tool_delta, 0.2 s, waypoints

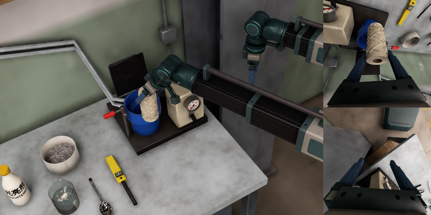R 226 1095 1115, 0 100 0, -29 0 -96, 80. L -154 1054 1027, -41 83 39, -69 0 -73, 61. Camera 2164, -7 74 67, 100 9 0

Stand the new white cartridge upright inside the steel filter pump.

R500500500500500500500 L443469539504500505491
